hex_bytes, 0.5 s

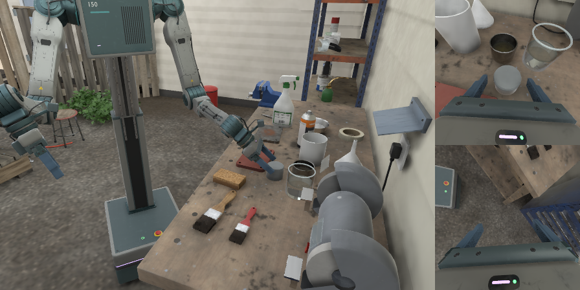R -438 427 670, 42 91 -5, 54 -29 -79, 110. L 206 578 948, 73 66 -18, -24 0 -97, 87. Camera 633, 0 47 89, 100 0 0

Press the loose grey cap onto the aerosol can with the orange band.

8028048038008008000007E57FD99680380E801358
